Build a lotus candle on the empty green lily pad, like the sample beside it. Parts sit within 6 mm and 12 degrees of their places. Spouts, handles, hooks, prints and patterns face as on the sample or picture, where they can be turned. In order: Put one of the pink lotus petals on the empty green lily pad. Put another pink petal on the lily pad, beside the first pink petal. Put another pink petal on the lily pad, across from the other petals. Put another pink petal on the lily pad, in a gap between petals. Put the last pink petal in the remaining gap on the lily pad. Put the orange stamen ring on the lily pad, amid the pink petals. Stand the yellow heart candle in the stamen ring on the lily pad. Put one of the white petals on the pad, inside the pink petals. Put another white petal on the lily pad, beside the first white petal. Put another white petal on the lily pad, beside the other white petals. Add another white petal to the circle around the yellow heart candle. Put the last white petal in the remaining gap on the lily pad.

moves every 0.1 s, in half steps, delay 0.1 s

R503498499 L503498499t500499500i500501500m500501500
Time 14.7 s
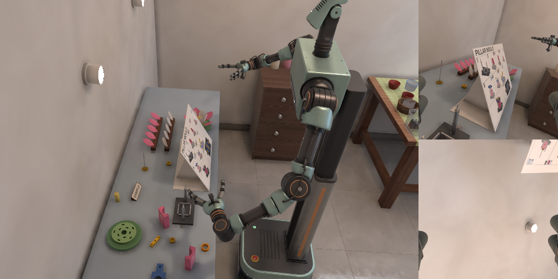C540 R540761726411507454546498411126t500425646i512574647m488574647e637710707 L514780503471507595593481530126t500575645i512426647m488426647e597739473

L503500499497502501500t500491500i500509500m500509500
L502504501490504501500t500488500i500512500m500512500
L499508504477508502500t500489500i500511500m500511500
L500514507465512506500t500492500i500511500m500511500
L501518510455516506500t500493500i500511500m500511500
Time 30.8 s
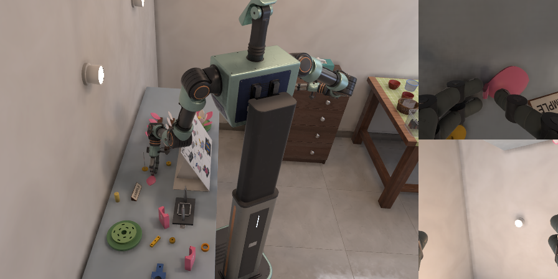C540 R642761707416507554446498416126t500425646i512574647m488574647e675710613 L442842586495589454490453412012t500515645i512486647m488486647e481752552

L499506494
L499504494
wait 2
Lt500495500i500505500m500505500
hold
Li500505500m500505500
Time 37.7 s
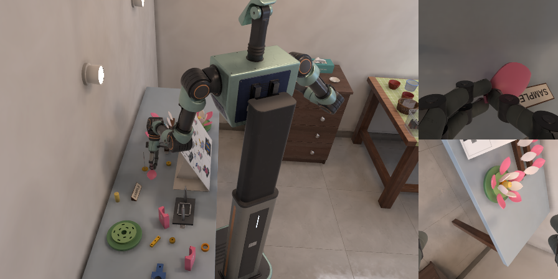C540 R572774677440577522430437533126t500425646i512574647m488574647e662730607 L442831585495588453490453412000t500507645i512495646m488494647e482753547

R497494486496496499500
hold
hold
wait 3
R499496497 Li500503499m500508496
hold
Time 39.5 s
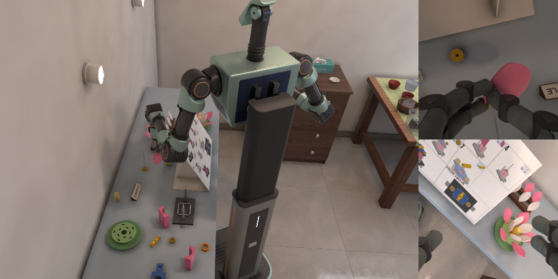C540 R557772656425565491449451571093t500442646i512552647m488552647e650741600 L450806596507600494468496405000t500507645i512495646m488494647e477751526

R453494440443508525500t500508500i500489500m500489500 L515380531524516482500
R456494443444506523500t500508500i500488500m500488500 L517384528519514482500
R458494447444504523500t500509500i500495500m500495500 L523384527518514480500
R461496450446502524500t500509500i500495500m500495500 L531390525519512479500
R461496453450502525500t500509500i500497500m500497500 L544392524518510476500m500507497
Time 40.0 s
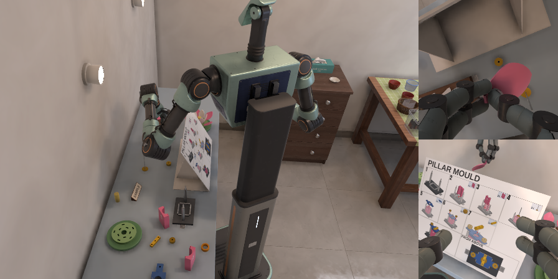C540 R544770641412535469462485591066t500453646i512537647m488537647e636749590 L456775605523596513456522413000t500507645i512495646m488494647e458742523

R464496460462502518500t500509500 L562402522516508475500
R468498469473500511500t500505499i500494499m500494499 L576412519515506474500
R473500480486500507500t500502500i500499500m500499500 L588420515514504475500
R479502489t500506499i500496499m500496499 L594426514514504475500
R488502492t500502500i500502500m500502500 L601432514516508472500
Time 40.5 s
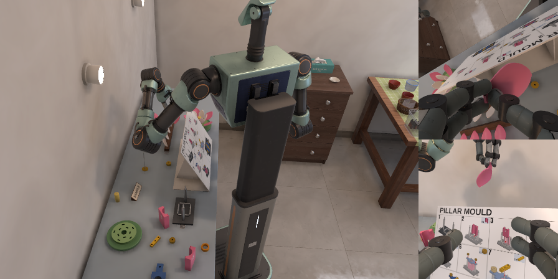C540 R534769632408511463464509593051t500464645i512532646m488532646e623753583 L471752610542588523457542420000t500507645i512495646m488494647e450738527

R496500495t500501500 L602440516521512471500
L598462521529518471500
L592486527536524471500
L578518530541528474500
L566546531544530476500
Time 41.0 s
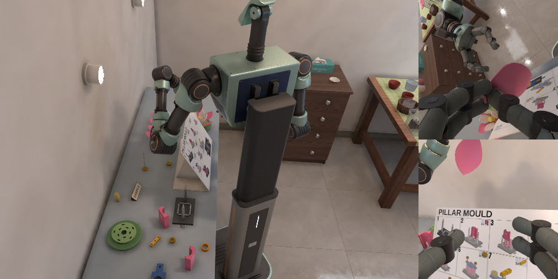C540 R531770631408510463464509593050t500466645i512533646m488533646e621753581 L497737616566568532462567436000t500507645i512495646m488494647e468749536

L551568528545530482500
L540578526548530486500
L533574522544526491500
L525560516535518494500
L515542510524512496500
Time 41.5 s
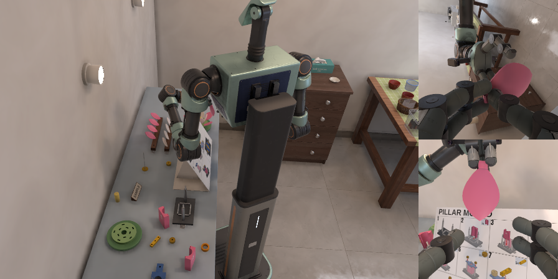C540 R532770631408510463464509593051t500466645i512534646m488534646e621753582 L514754624587538533466593483000t500507645i512495646m488494647e493755536

L509526504516508498500
L504510501508504498500
L503504499
Li500503499m500508496
hold
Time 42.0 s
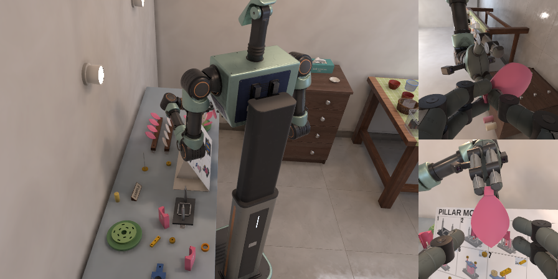C540 R531770631408510463464509593051t500466645i512534646m488534646e621753582 L516761626590531531468595498000t500507645i512495646m488494647e497755537

hold
Li500504498m500506498
R498498499
R489498498497496501500
R479500496496494499500
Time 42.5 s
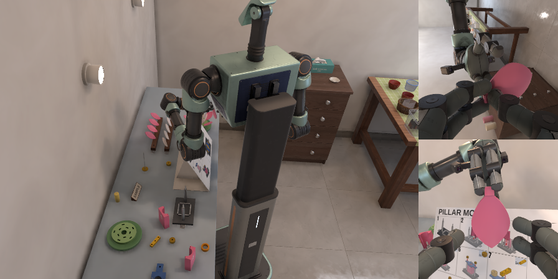C540 R531770631408510463464509593051t500466645i512534646m488534646e621753582 L516761626590531532468595498000t500507645i512495646m488494647e497755537

R476500494
R479500491
R485498490
R488500490
R491500492
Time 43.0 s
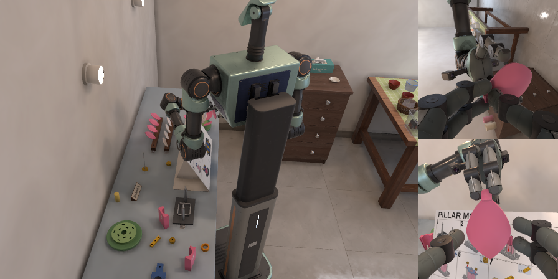C540 R526770630409510461462511592051t500466645i512534646m488534646e614754581 L516761626590531532468595498000t500507645i512495646m488494647e497755537

R493500496
R497498498
R498498496
R499498497
hold
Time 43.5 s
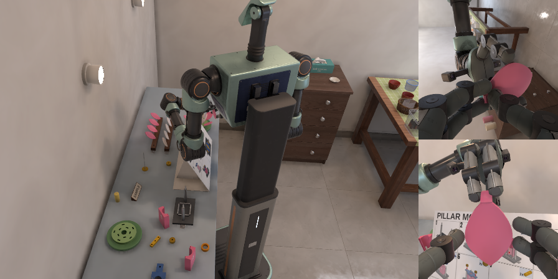C540 R524770629409510461462511592051t500466645i512534646m488534646e612754580 L516761626590531532468595498000t500507645i512495646m488494647e497755537

hold
Rt500501500i500499500m500499500 Lm500507497
Rt500504500i500497500m500497500
Rt500503500
Ri500498500m500498500
Rt500504499i500497500m500497500
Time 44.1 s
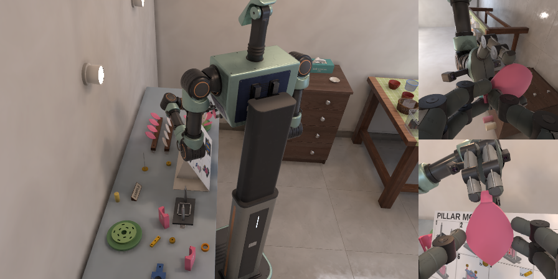C540 R524770629409510461462511592047t500468646i512532646m488532646e612754580 L516761626590531532468595498000t500507645i512495646m488494647e497755537

hold
Rt500505499i500497500m500496500
Ri500496499
Rm500496499
hold
hold
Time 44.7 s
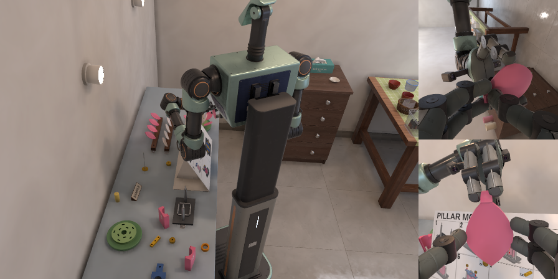C540 R524770629409510461462511592045t500468645i512531646m488531647e612754580 L516761626590531532468595498000t500507645i512495646m488494647e497755537

Lt500497498i500502499m500504498
Lt500499500i500501500m500501500
Lt500501500i500498500m500498500
Lt500503500i500497500m500497500
Lt500504500i500496500m500496500
Lt500509500i500490500m500491499
Lt500508500i500487500m500489499
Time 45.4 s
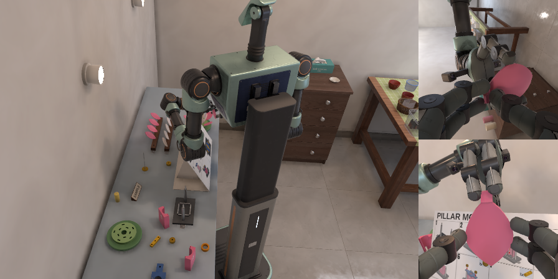C540 R524770629409510461462511592045t500468645i512531646m488531646e612754580 L516761626590531532468595498002t500510645i512493646m488490647e497755537

Lt500506500i500487500m500493499
Lt500503500i500494501m500497500
Li500499501
hold
hold
L498498496
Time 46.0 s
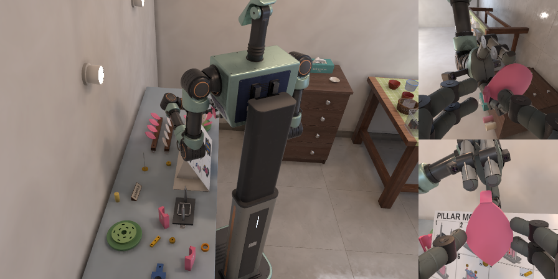C540 R524770629409510461462511592045t500468645i512531646m488531646e612754580 L516761626590531532468595498020t500519645i512481647m488482646e497755537

L493496496
L486494493
L476490489
L471488486
L465486484
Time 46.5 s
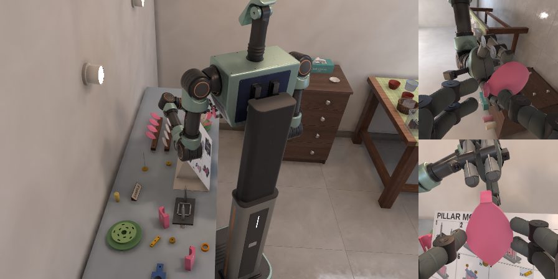C540 R524770629409510461462511592045t500468645i512531646m488531646e612754580 L513760625590531532468595498020t500519645i512481647m488482646e492755535

L470488488
L486492493
hold
hold
hold
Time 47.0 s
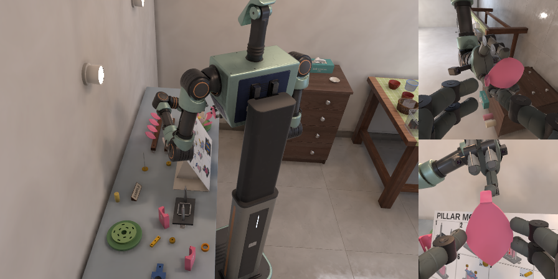C540 R524770628409510461462511592045t500468645i512531646m488531646e612754580 L507757623590531532468595498020t500519645i512482647m488482646e484753532

L501498498
R501498498 L499496497502502501500
R503498507507498497500 L498488499505500508500
R505496518514494493500 L496476502507498514500
R512492537523492486500 L491452506514498526500
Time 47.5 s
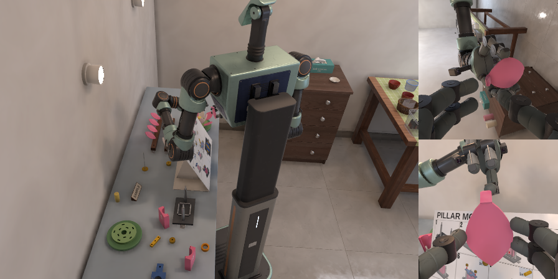C540 R524770629409511460461510592045t500468645i512531646m488531646e612754581 L507757623589532532466594499020t500519645i512482647m488482646e484753533

R517488554533490479500 L483430511522498536500
R521482571541488474500 L475410512529498543500
R524480580547488471500 L470398514533502545500
R528474585547490471500 L464394515534506539500
R531468592550492471500 L459394516533510534500
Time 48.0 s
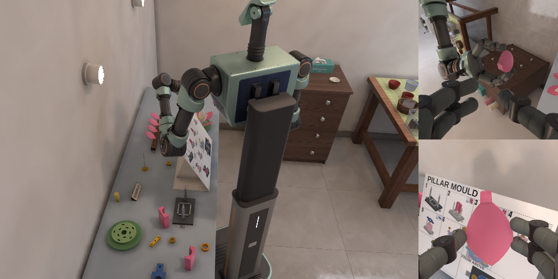C540 R529768645418541460452490587045t500468645i512531646m488531646e612755598 L501738627575552542437576517020t500519645i512482647m488482646e474751538

R532462593552492472500 L462408514530512524500
R532460586548494474500 L469430511523512515500
R529460572540496479500 L480452506518508509500
R525464557533498483500 L490470501510506507500
R518472538525498488500 L497484498
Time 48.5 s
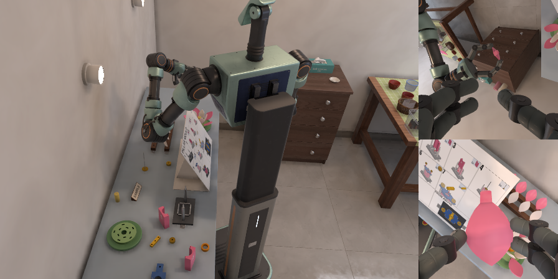C540 R537759669435573481442467574045t500468645i512531646m488531646e610750617 L491717631567556549426554540020t500519645i512482647m488482646e454741547

R512482522514498493500 L500492500
R505490510507500497500 L500496500501500498500
R502496504 L501498498
hold
hold
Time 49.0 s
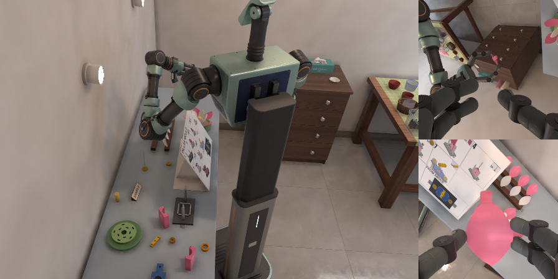C540 R540755676440579490439462569045t500468645i512531646m488531646e609749622 L491714631568555549426553542020t500519645i512482647m488482646e453740548

hold
hold
hold
L504498498
hold
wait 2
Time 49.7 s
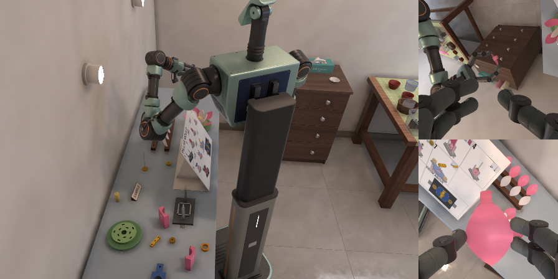C540 R540755676440579490439462569045t500468645i512531646m488531646e609749621 L491714631568555549426553542020t500519645i512482647m488482646e453740549

B500500501
B500501506
B499503512
B499505519
B498506526
B498507532
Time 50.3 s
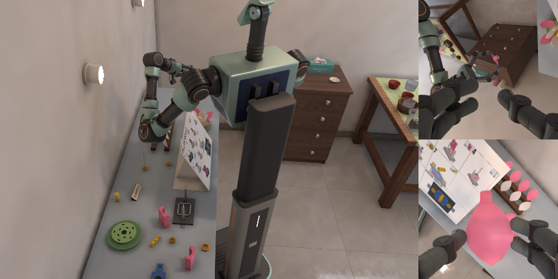C540 R534756674440579487436462567045t500468645i512531646m488531646e606749622 L487714628565555552425553539020t500519645i512482647m488482646e452740544

B497509539
B497511544
B497511550
B496512555
B496513559
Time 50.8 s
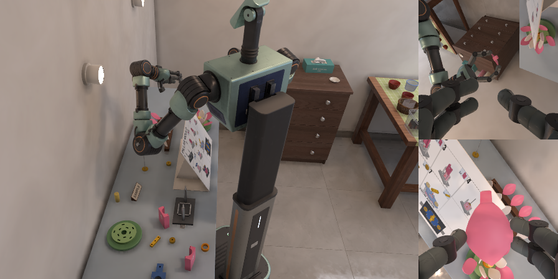C540 R513755666442579479427462557045t500468645i512531646m488531646e591749625 L473714613557555560420553528020t500519645i512482647m488482646e451740524

B495515564
B495516569
B495516571
B495517575
B494518579
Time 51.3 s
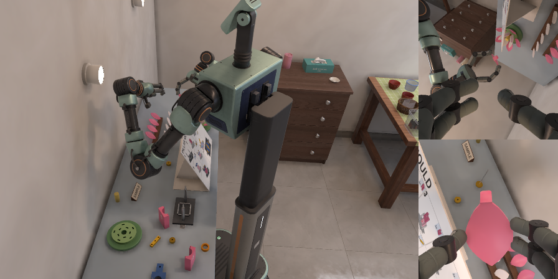C540 R476755642450579464414462535045t500468645i512531646m488531646e565749624 L452714580539555574415553505020t500519645i512482647m488482646e454740492

B494519582
B494518582
R505498496502500501500 B493518583
R504498501 B493519585
B493520586
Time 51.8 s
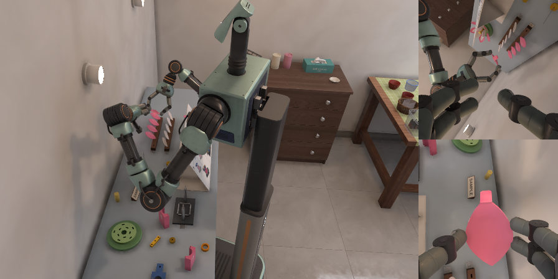C540 R445756604464579451408462507045t500468645i512531646m488531646e536749614 L441714537515555582418553479020t500519645i512482647m488482646e469740455

B494519585
B494519584
L502498501499500502500 B494519585
B494519583
B494517578
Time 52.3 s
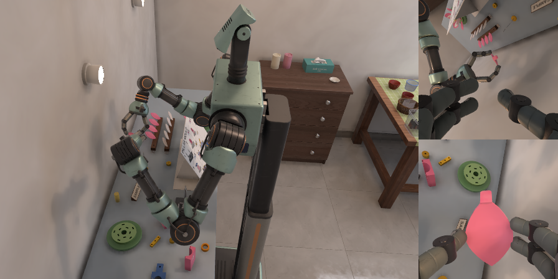C540 R426756556481579442410462477045t500468645i512531646m488531646e509749595 L443714492488556582428553454020t500519645i512482647m488482646e496740423

B494517577
B494516573
B495516570
B495515565
B496514562
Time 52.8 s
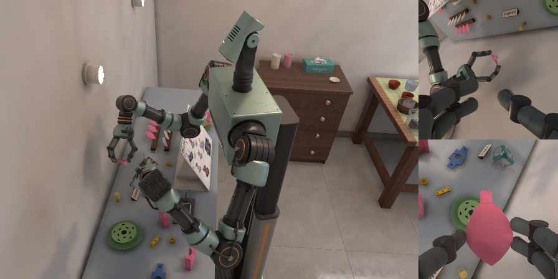C540 R424755513497579439420462454045t500468645i512531646m488531646e492749572 L458714455466556576444552436020t500519645i512482647m488482646e528740403

R502498501 B496513556
B497512551
B497510545
B497509540
B498508534
